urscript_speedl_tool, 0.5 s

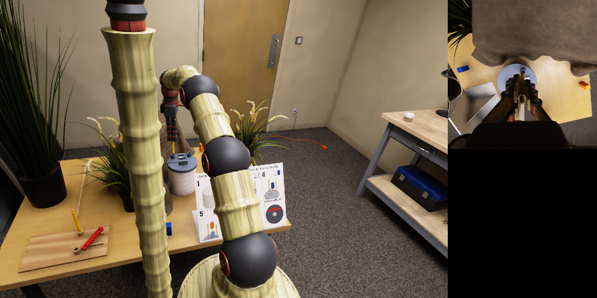R -202 635 1070, 1 100 0, -4 1 100, 9. Base. Camera 943, 4 54 84, 100 -7 0

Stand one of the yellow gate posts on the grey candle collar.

speedl(in_tool([0.002, 0.001, 0.042, 0.00, 0.00, 0.00]), a=5)
rq_move(255)
set_base([0.000, 0.000, 0.000])
